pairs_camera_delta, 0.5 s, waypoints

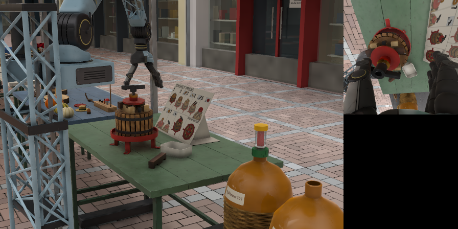R -151 -154 2377, 1 97 22, 93 -9 36, 152, tips 0 -91 177, 30 91 178, 0 91 178, -30 91 178. Camera 707, -1 -97 -23

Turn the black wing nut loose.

position x=+15 y=+10 z=-48 rotation rx=-0.1 ry=-0.1 rz=+0.2 grip=-1 thumb thumb_x=+0 thumb_y=-2 thumb_z=-1 index index_x=+0 index_y=+1 index_z=+0 middle middle_x=+0 middle_y=+0 middle_z=+0 ring ring_x=+0 ring_y=+0 ring_z=+0
